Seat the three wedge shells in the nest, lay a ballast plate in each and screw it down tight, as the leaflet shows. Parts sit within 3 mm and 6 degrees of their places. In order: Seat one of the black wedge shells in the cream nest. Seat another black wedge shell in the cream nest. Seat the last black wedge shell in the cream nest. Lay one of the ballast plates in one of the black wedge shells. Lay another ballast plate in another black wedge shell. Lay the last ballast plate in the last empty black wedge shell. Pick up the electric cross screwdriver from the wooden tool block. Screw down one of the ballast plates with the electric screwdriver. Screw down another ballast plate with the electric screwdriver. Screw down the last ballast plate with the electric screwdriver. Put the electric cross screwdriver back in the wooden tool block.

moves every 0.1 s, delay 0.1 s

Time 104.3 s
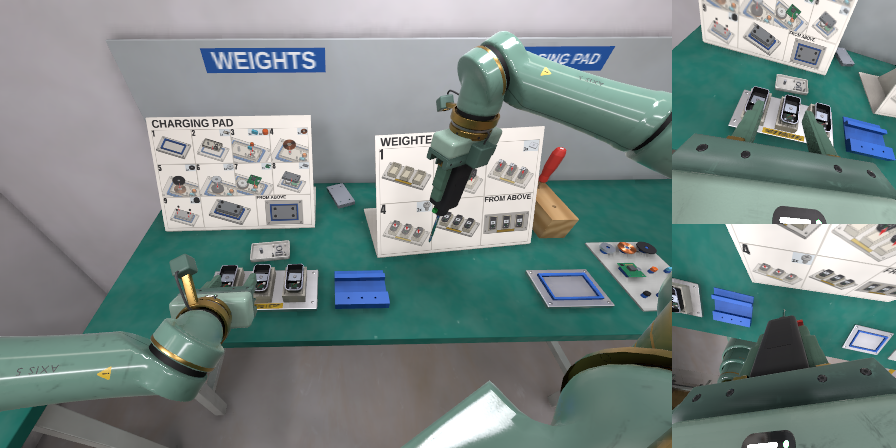C543 R556586359499600500590501543042e608542314 L452612327495553584600500507054e394552257 E471544

R552500509500516499500
R552499510500516499500
R552499510500516500500
R551500510500516500500
R549500509500515499500
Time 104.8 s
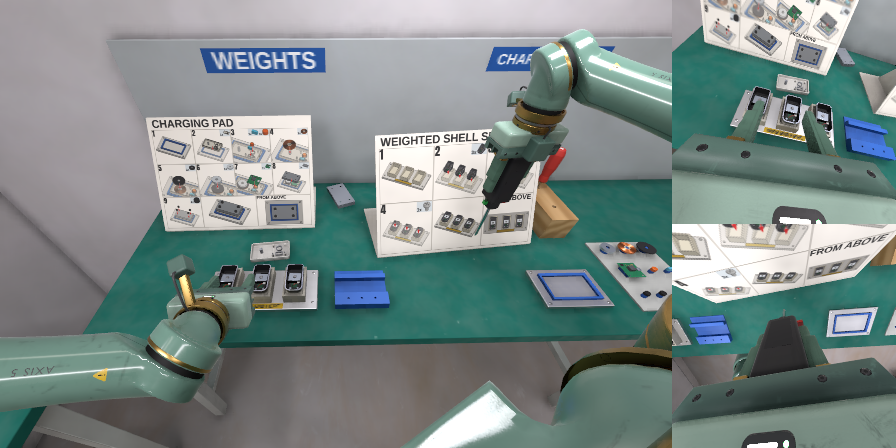C543 R584586365498600500599502514042e618539303 L452612327494554584600500507054e393551257 E471544

R544499508500514499500
R533499506501511499500
R522499504501507500500
R510499502500503500500
hold
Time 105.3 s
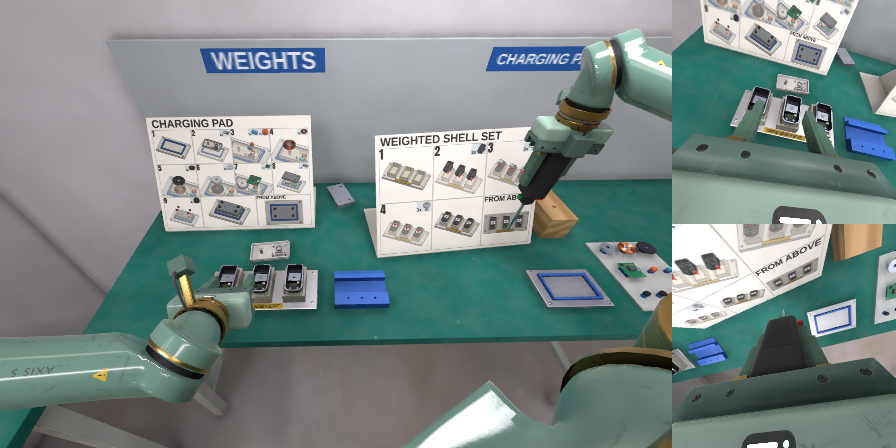C543 R602586369498600501600502494042e620538299 L452612327494554584600500507054e393551257 E471544

L499500500
hold
R500498499
hold
B499499500
B497495501
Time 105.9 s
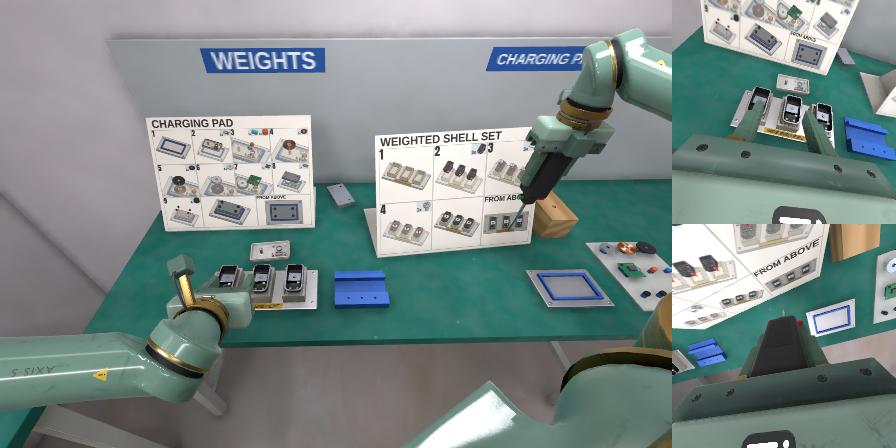C543 R603586369499600500600501493042e620538299 L451612327494554584600500507054e393551257 E471544

B494489503
B491484504
B488479506
B486474507
B484470508
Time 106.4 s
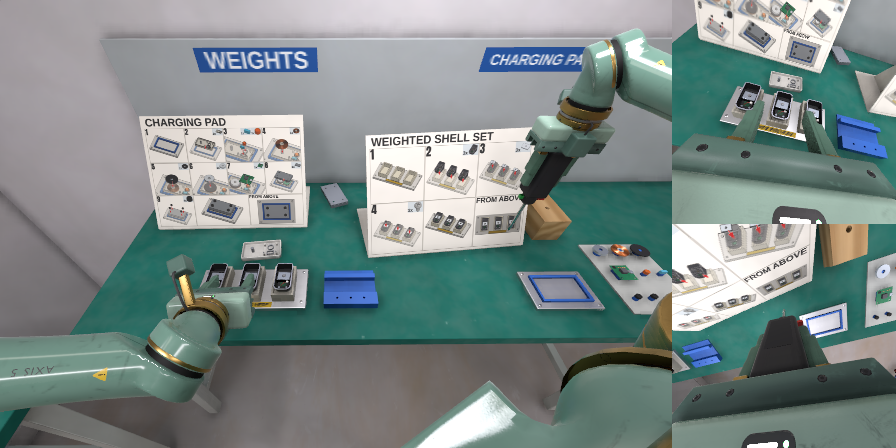C543 R603586369499600500600501493042e619538299 L451612327494554584600500507054e392551257 E471544

B482467508
B480464509
B479463510
B480463510
B480464509
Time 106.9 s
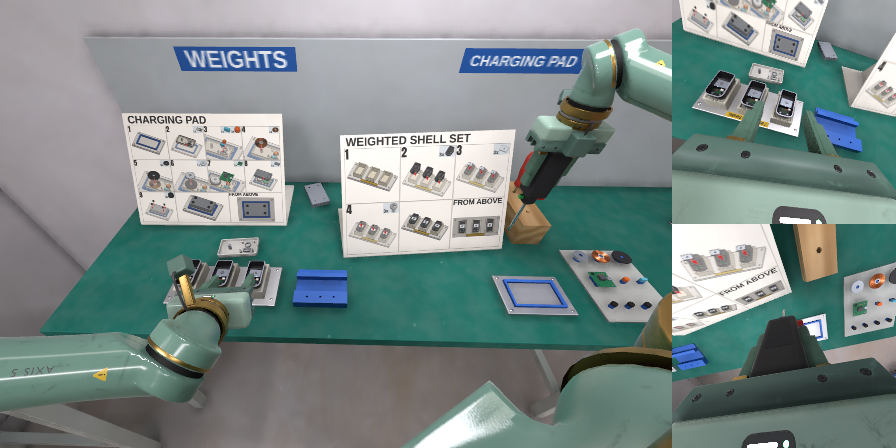C543 R602586369499600500600501494042e618538299 L451612327494554584600500507054e391551257 E471544

B480465509
B482467508
B484471507
B486475507
B489479506
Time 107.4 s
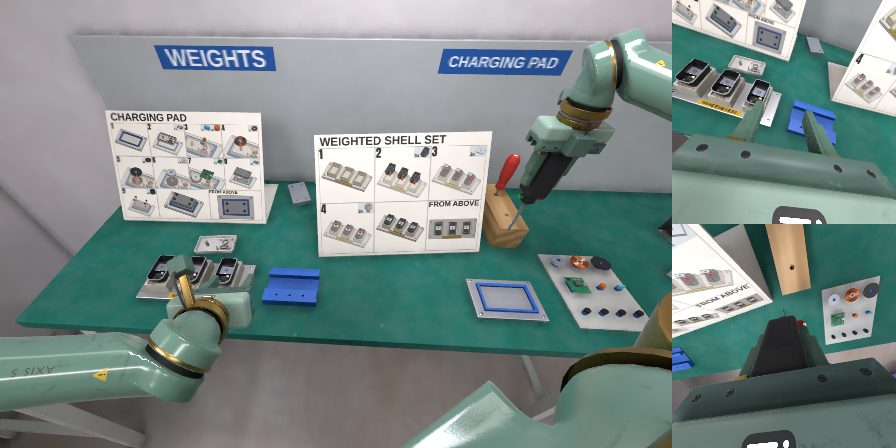C543 R602587369498600500600502494042e618538299 L451612327494554584600500507054e392551257 E471544

B492484504
B494490502
hold
hold
hold
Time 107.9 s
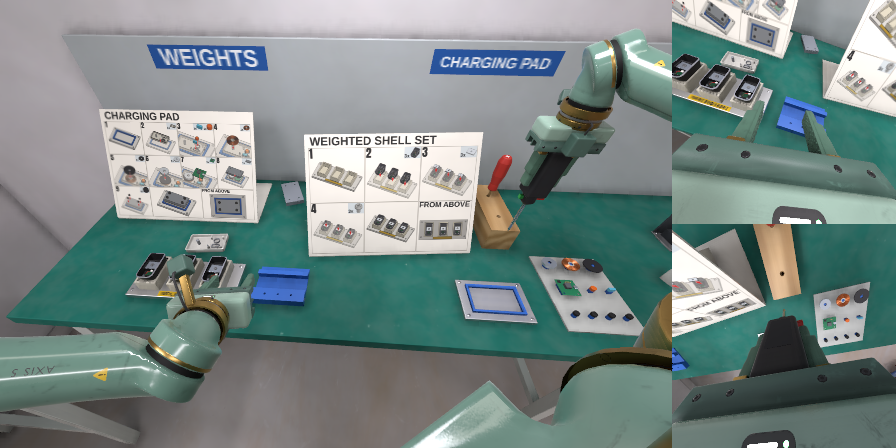C543 R602586369498600500600502494042e619538299 L451612327494554584600500507054e393552257 E471544

hold
hold
hold
hold
R501499507
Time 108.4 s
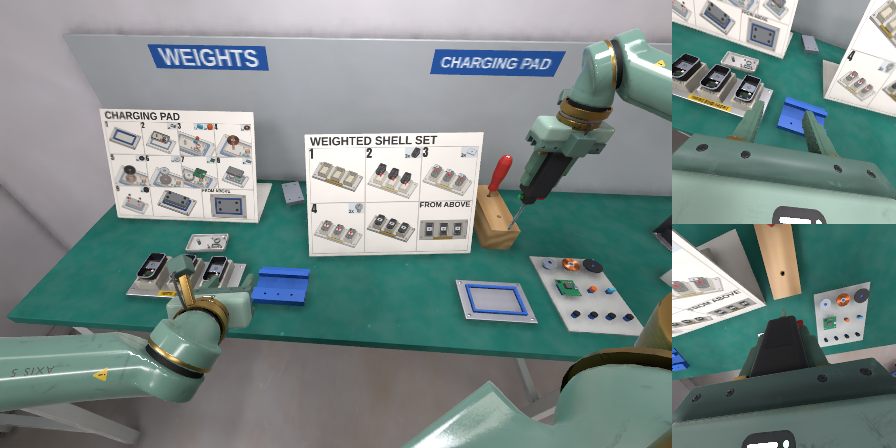C543 R602586369499600500600501494042e620538299 L451612327494554584600500507054e393551257 E471544

R504499517
R507499528
R509499534
R508501532
R506503526
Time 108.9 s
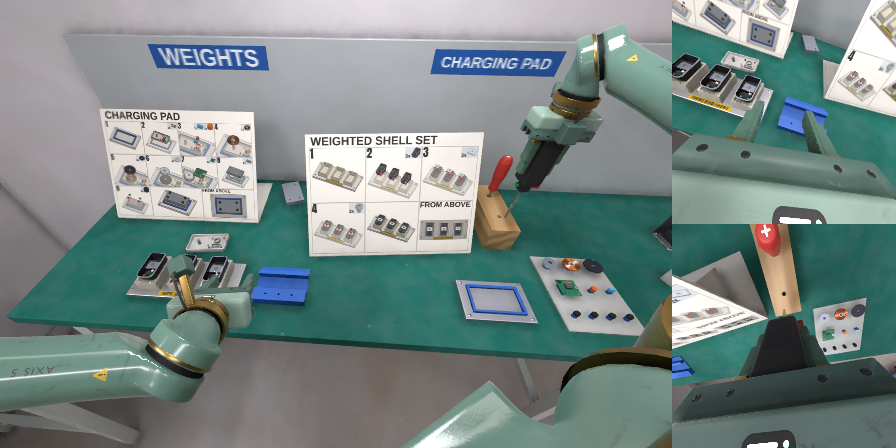C543 R606587381498600500600502493042e613541309 L451612327494554584600500507054e393551257 E471544

R503507515
R501512505
R501514500
R500515499
R500520499
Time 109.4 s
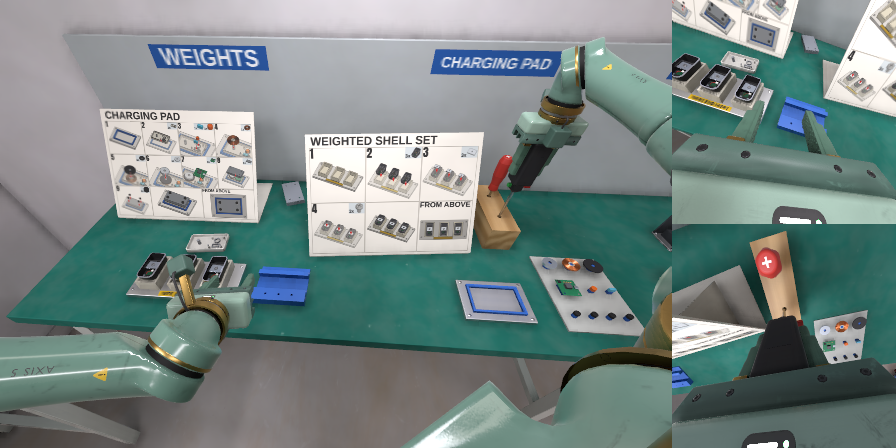C543 R607593387499600500600501494042e607543315 L451612327494554584600500507054e393551257 E471544

R500525499
R500531499
R500536502
R500517500
R499507498501500500524
